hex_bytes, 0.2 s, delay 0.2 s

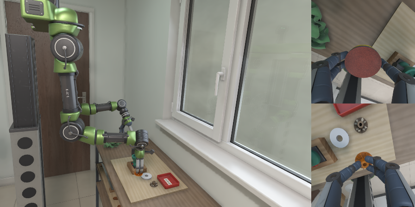R -60 637 1059, 1 100 0, 17 0 -98, 7, tips 0 -12 145, 12 12 146, -12 14 146. L -189 584 1441, 0 100 0, 77 0 -64, 67, tips 0 43 145, 12 -41 147, -12 -41 146. Base. Camera 1526, 1 22 98, 100 -6 0

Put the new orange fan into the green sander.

8175BD79D800800800FFF800800800800800800800800800800800800800800800963800800800800800800800800800800800800
